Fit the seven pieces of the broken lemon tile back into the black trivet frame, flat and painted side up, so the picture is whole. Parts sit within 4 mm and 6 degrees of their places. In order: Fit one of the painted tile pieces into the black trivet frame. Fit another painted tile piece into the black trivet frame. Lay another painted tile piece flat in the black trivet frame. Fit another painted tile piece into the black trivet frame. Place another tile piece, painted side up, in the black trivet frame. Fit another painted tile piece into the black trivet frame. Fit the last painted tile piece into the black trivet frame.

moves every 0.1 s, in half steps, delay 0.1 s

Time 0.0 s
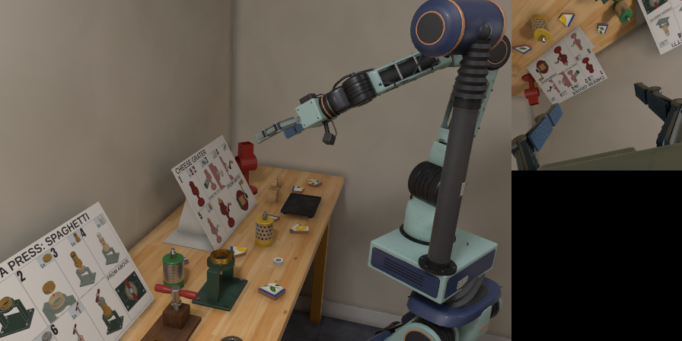C520 R513592569428556541443486419138e645530562

hold
B501499504
B504495514
B508491528
B511487542
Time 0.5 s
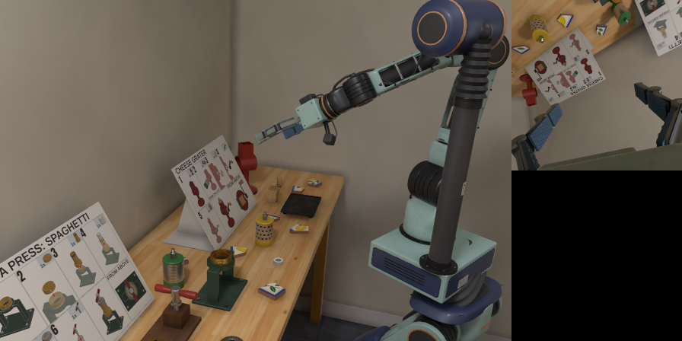C520 R512592567426556538446486417138e645530565

B515483554
B518481562
B520479569
B520478573
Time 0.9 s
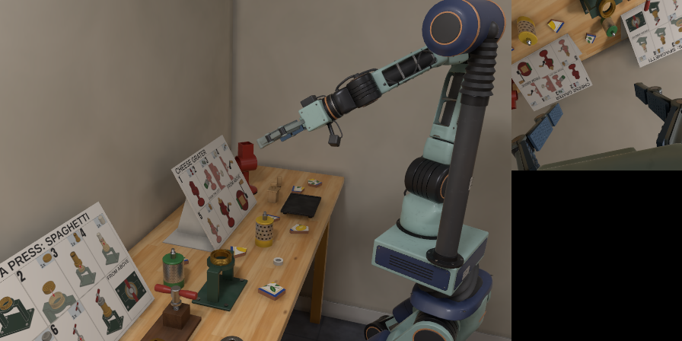C520 R511592556421556524463486408138e641530579

B520478572
B520478571
B519480565
B517482559
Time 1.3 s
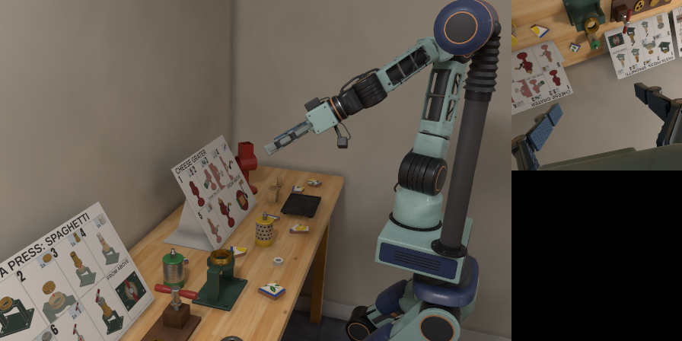C520 R512592544417556507483486402138e634530594

B513486547
B509489535
B505493521
B502498508
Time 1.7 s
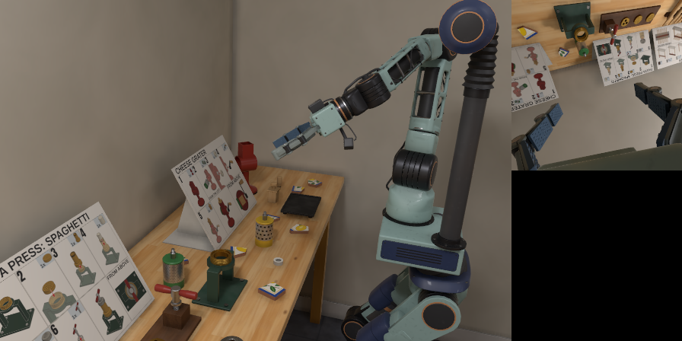C520 R513592538417556498494486401138e630530600

hold
hold
hold
hold
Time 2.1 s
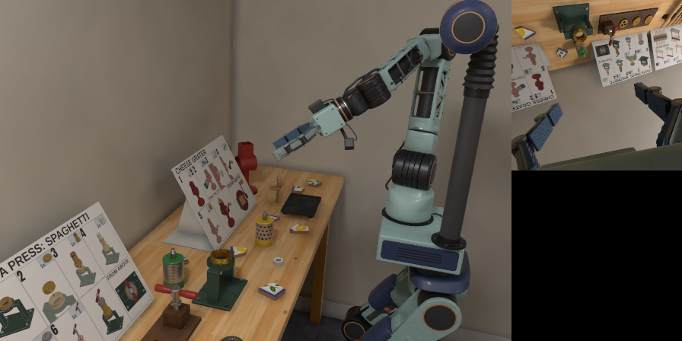C520 R513592537417556497494486401138e629530601

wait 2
R499502503497502499500
R497508506495504499500
R494516513491508496500
R492522518485514495500
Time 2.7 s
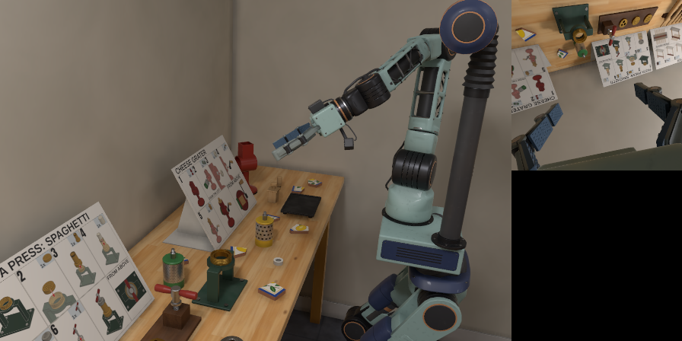C520 R513593538417556497492483402138e629530600

R489528525479520491500
R488534532473524490500e503496482
R487542537469528490500e506496478
R486548545463534489500e501496478
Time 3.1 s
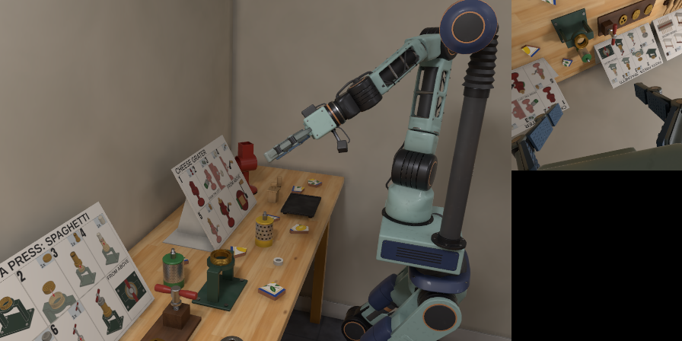C520 R511598543420561499478470407138e629529598

R484552553459542489500e499494478
R487554561453548490500e497494474
R488556567448552490500e495494475
R490556575446558490500e492494474
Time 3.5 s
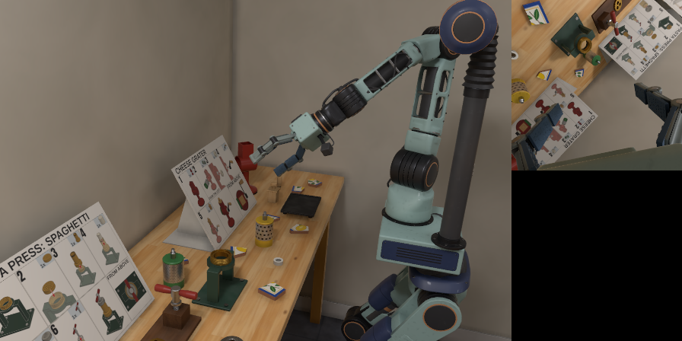C520 R507610554426567503450447432138e629528593

R491558581440564493500
R494558586438570496500
R500556592436576497500
R503554602433582499500
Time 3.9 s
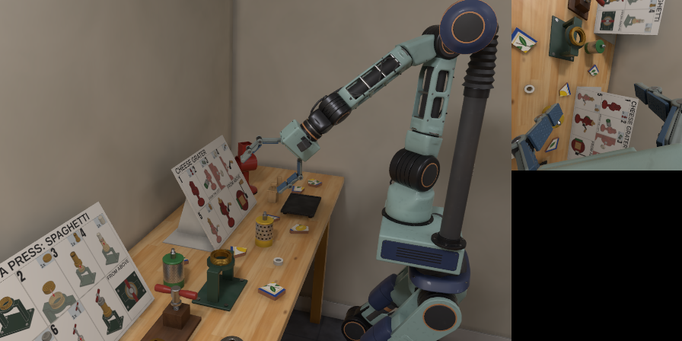C520 R505622571431572505428432490138e627527587

R507550609431586505500
R513546615430592510500
R520540620429596513500
R527534627429598518500
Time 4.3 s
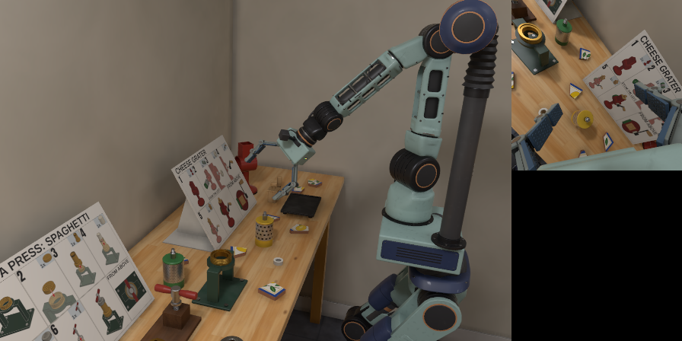C520 R507634595433574510450446568138e621526582

R536528634432598523500
R544526632437600523500
R546522616441600518500
R542522593444598511500
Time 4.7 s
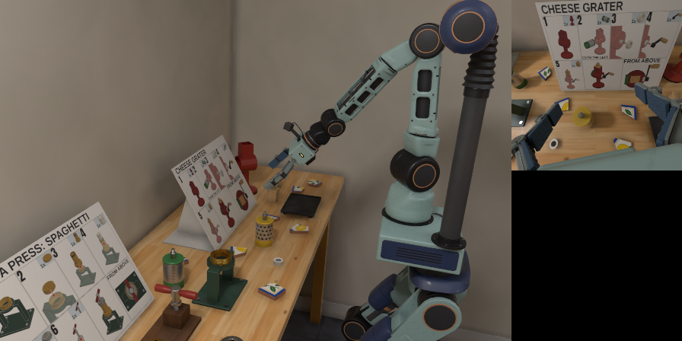C520 R515641623433571521522492597138e615526582

R541522576447596508500
R541524564449594508500
R544526553450592510500
R543524542451590512500e478502510
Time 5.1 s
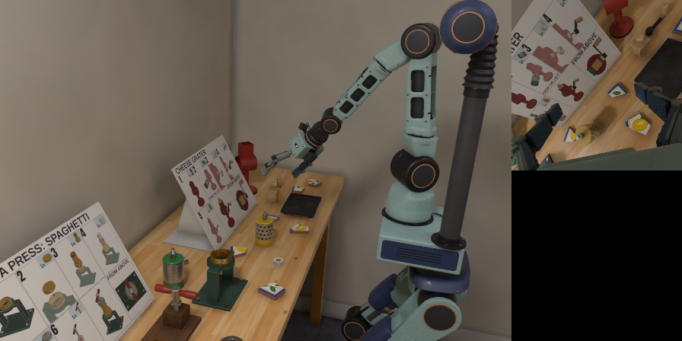C520 R525646639448579534580530552138e610527582

R540524533454588513500e482502517
R546526531449598516500e483504519
R547528526447606517500e484504521
R535520512459586512500e488504516
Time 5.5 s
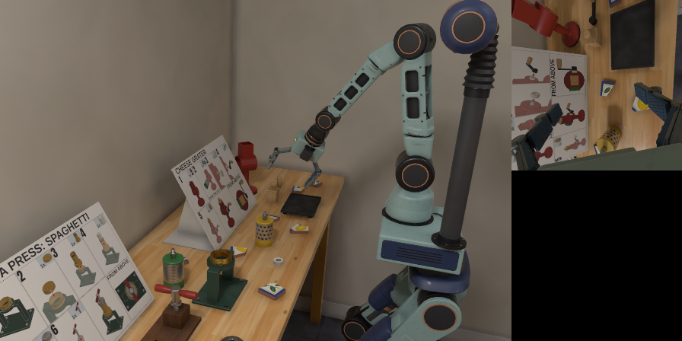C520 R533651646463586534587545482138e606527584

R528516505465576511500e489502513
R524516502467572510500e491502512
R520514498468568509500e492504514
R516510495473560509500e495502512
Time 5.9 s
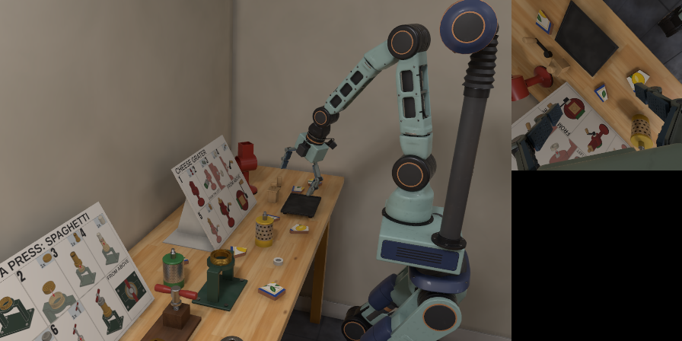C520 R540655648474593526548535420138e604528588

R513508495474554508500e495502512
R509506495478546506500e495502512
R506506494480540505500e497502511
R505504493484534505500e499502510
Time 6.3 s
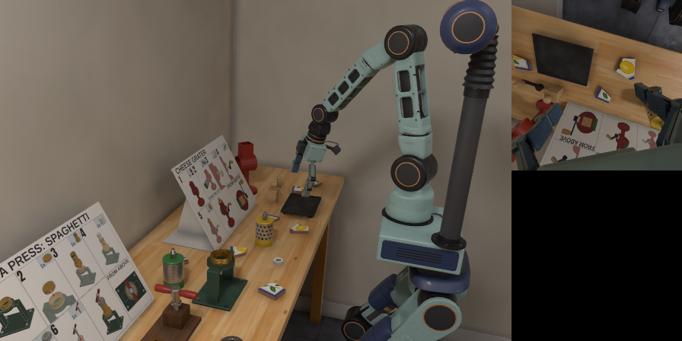C520 R543657647478596518514522403138e603528590

R503502494488528503500
R502502496489520502500
R502502499492514502500
hold
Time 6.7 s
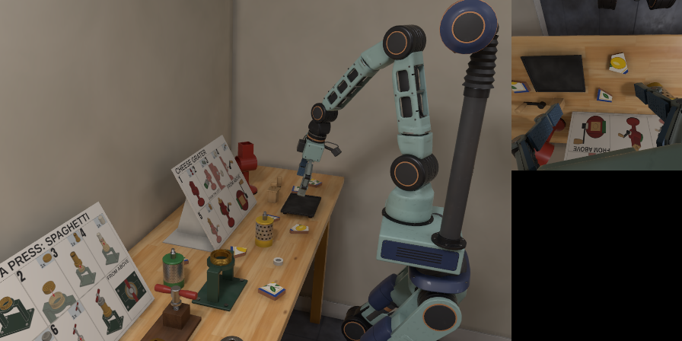C520 R543657646479597512491510401138e602529592

hold
R499500498500500500500
hold
R500500500
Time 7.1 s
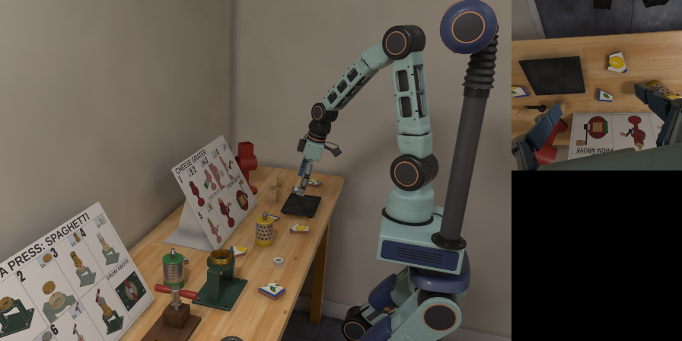C520 R544657645478597512489509401138e602529592

R501506495500498500460
R502526480498494504460
R501548462495488507460
R503568450491482512460
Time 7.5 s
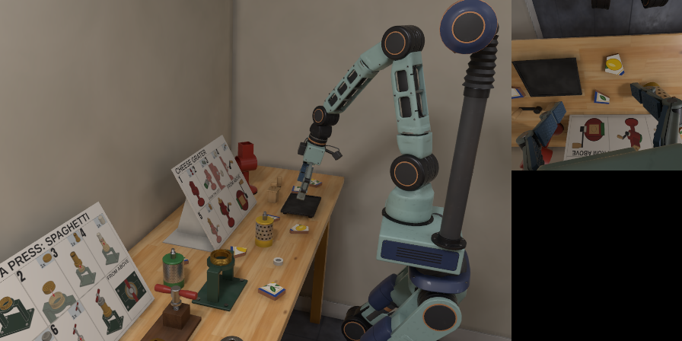C520 R544661642476597510492508401121e602529593

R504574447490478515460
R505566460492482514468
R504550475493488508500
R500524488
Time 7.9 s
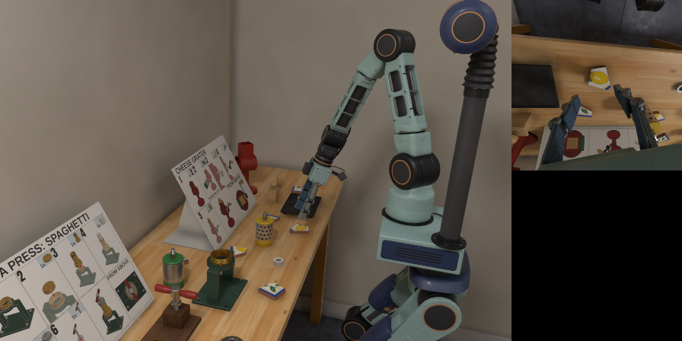C520 R544676633467594500505501400068e600532605

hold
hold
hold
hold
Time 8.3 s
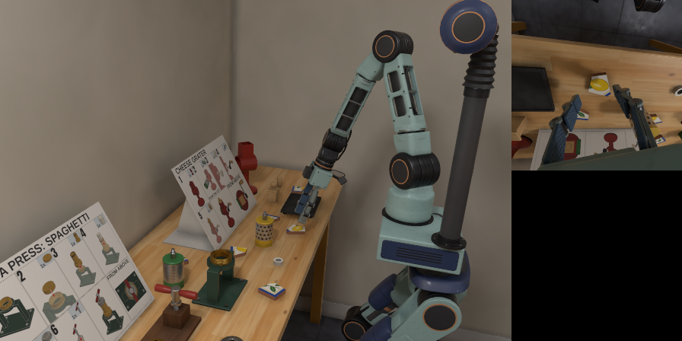C520 R544678632466594498506501400068e600534610

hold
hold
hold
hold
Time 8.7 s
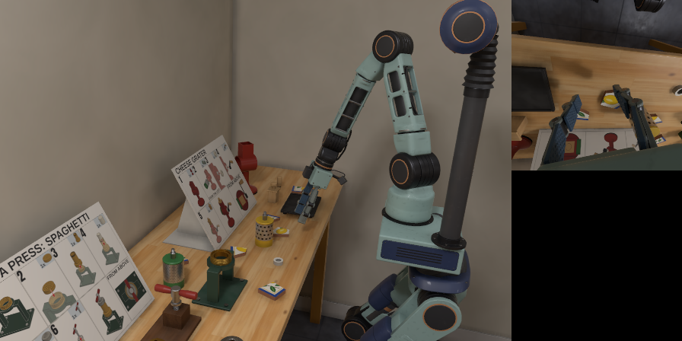C520 R544678632466594498506501400068e600534610

hold
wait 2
R479496491
R454492480500502496500
R434492473501504490500e444500458
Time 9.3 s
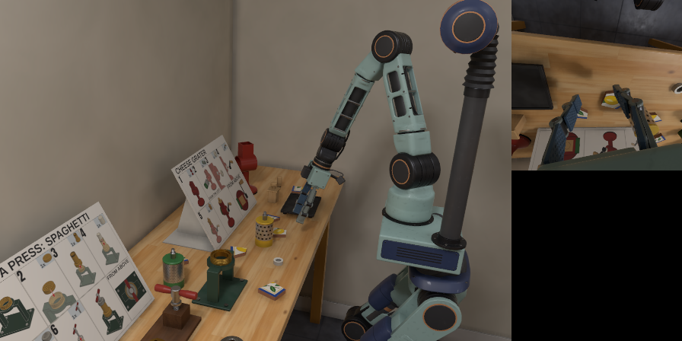C520 R541677631466594498506500400068e599534609

R425492469502506487500e439506459
R435502475501506490500
R455514482500504493500
R476512491
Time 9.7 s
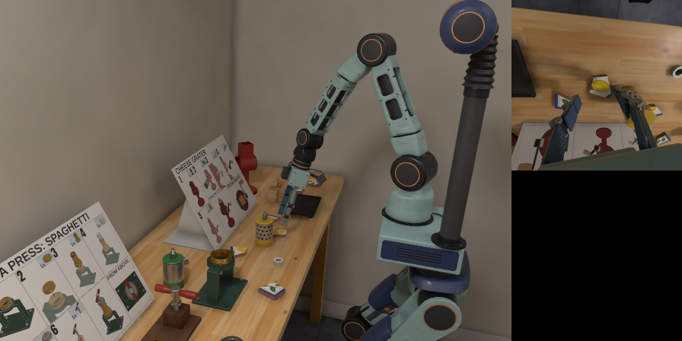C520 R526678625475597500502501400068e584536600

R491504496
hold
hold
R499524498
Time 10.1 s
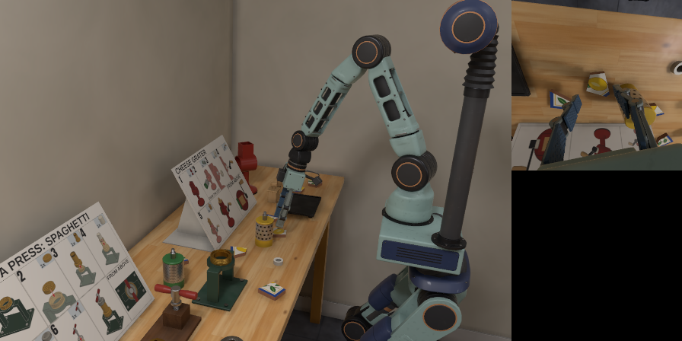C520 R525678624475597500502501400068e583536600

R497546499
R498548501
R500532500500500500500
R502516499
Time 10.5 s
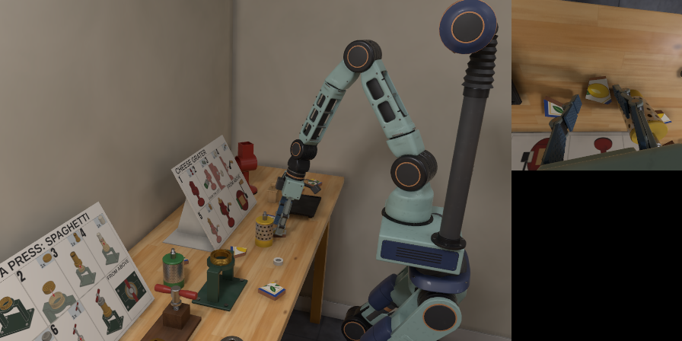C520 R525687624475597500502501400068e577541607

R499506498500500500460
R500502500500500500460
R500502500500500500460
R500502500500500500460
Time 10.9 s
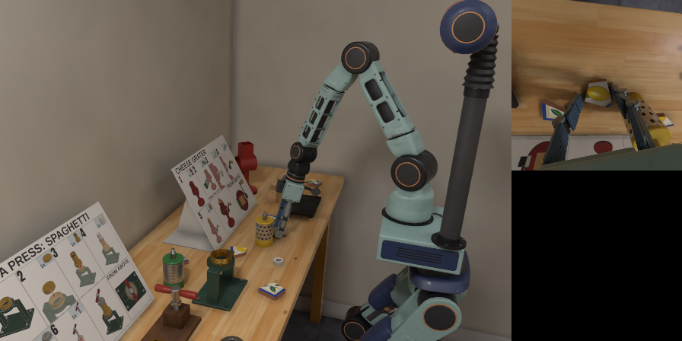C520 R525688624475597500502501400056e577542607

R500500500500500500460
R500500500500500500490
R500500500500500500490
R500500500500500500490
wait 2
R503478510502496499500
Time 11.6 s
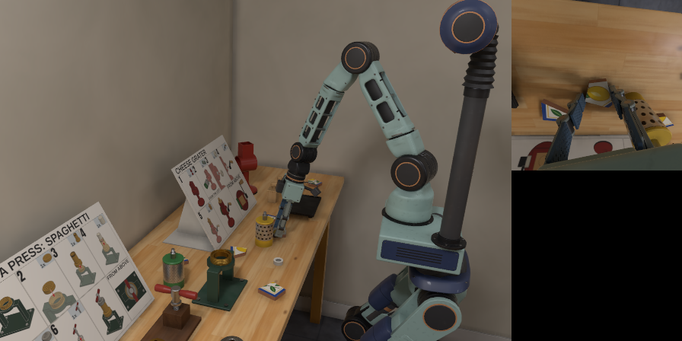C520 R525688624475597500502501400051e577542607

R509460520503486498500
R520458539509468495500
R527470558517452493500
R527480563521444492500
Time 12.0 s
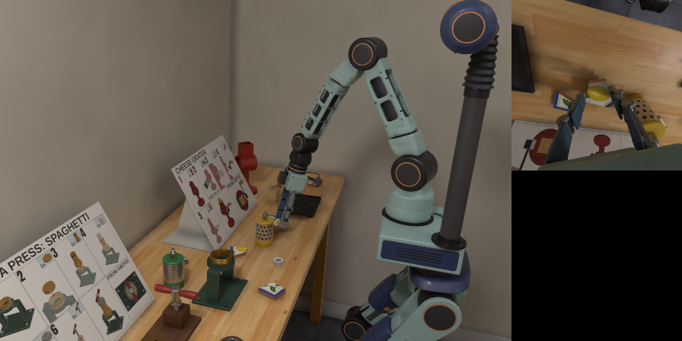C520 R528681630478597501520506402051e581538604

R528486560526442492500
R525490555527444494500
R524492553529442495500
R523494549527442494500
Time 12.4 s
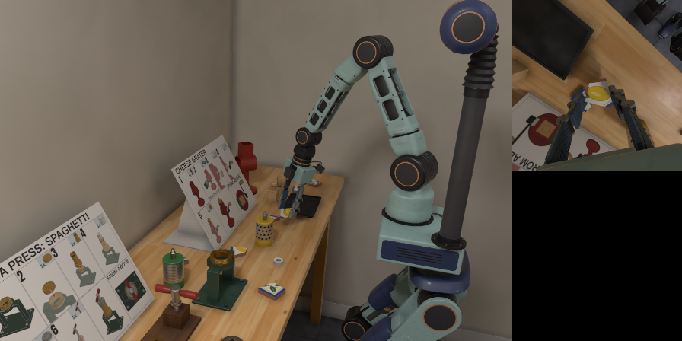C520 R534678643480597511560521423051e585537605

R522494547526442492500
R522496547523440491500
R522496547521442488500
R521496548516440484500e523504533
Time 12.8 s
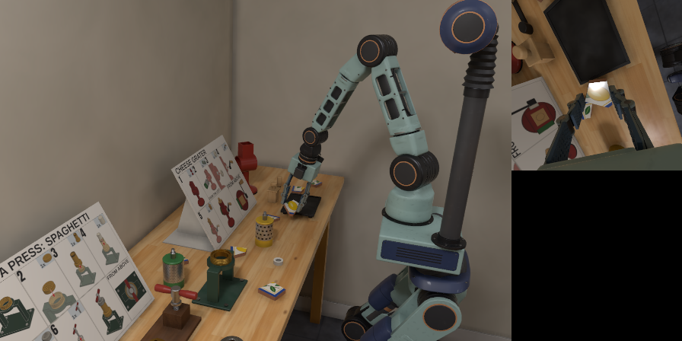C520 R539677655479596520590527467051e589537609

R520496546510440481500e529508543
R523496549502440480500e531514549
R522496547494442478500
R522498547488444475500
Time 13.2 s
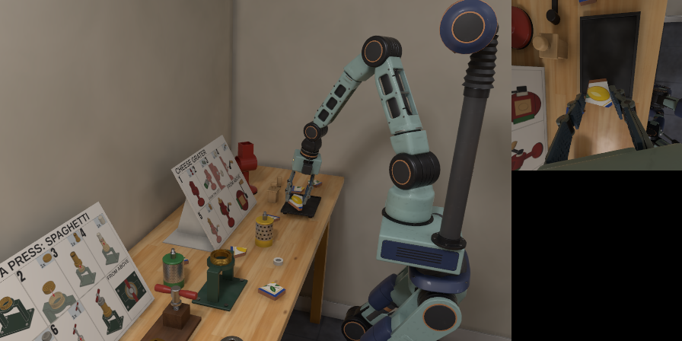C520 R544676664485598516599514506051e594538616

R522500547484444472500
R523500544479446475500
R524502546476448475500
R525506552473450477500
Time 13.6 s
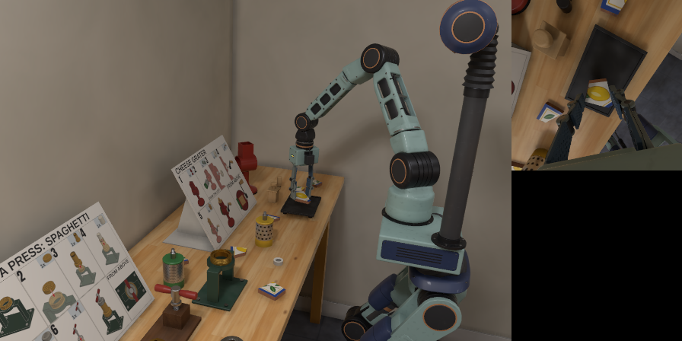C520 R549676674501600499589499545051e597546630

R524510551475454480500
R523520540481464488500
R515526526490474494500
R506518515496486498500
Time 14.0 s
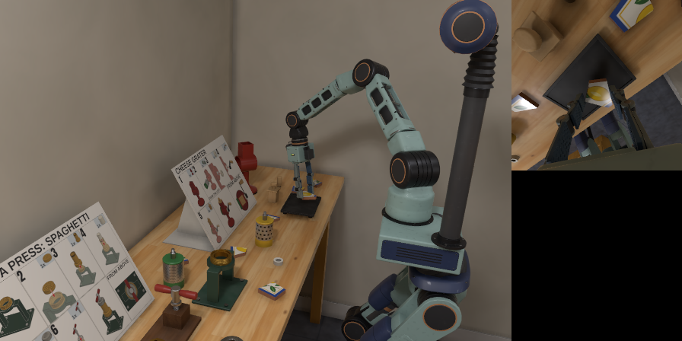C520 R554679684517597485571499571051e595560644

hold
hold
hold
R503508501
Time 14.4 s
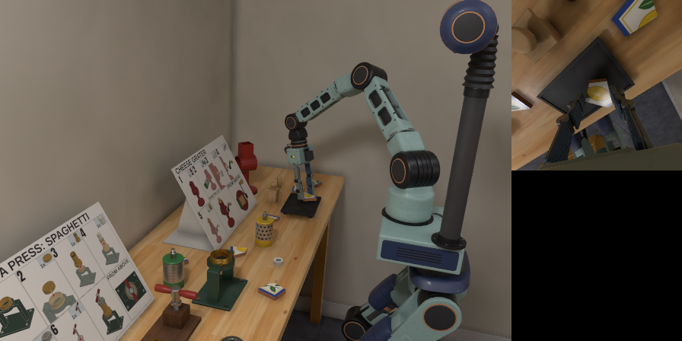C520 R554680685518597485568499573051e594563646

R504514502
R504514502
R501510502
R500508500
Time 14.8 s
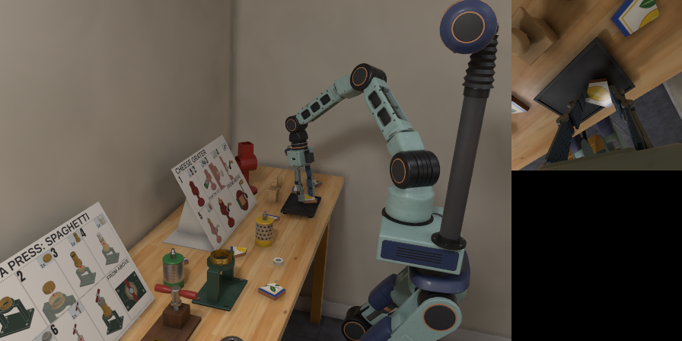C520 R555683686518597485568499573051e594564647

R500508500
R502506499
R502504499
R502502499
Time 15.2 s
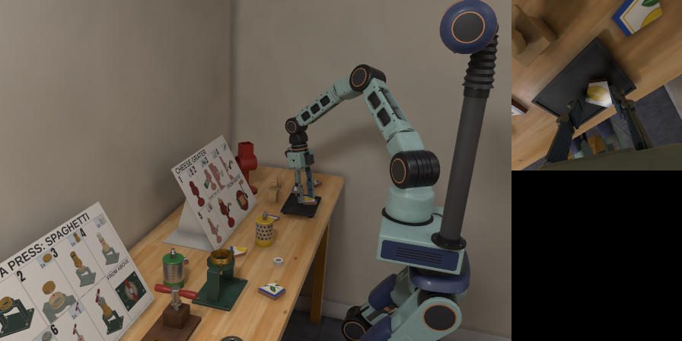C520 R555684686518597485568499573051e594565647

R500504500
hold
hold
R500504500500500500510
R500504500500500500506
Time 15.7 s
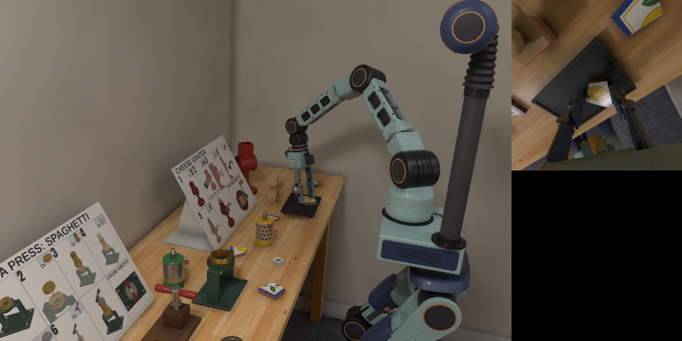C520 R555684686518597484568499573051e594565648

hold
hold
R500490500
R500476500
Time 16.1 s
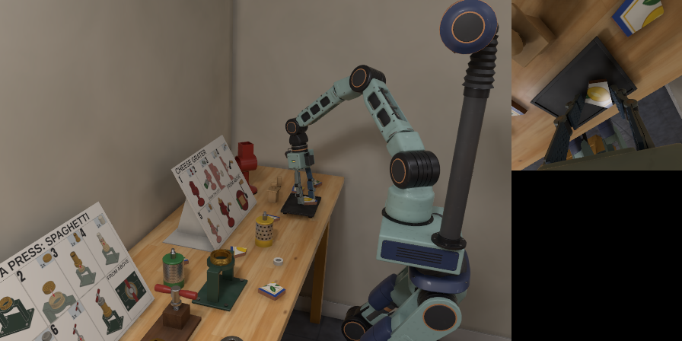C520 R555685686518597484568500573057e594565648

R495458491501494502512e513476486
R485442474503484505500
R469434453509474511500
R455432434514464517500
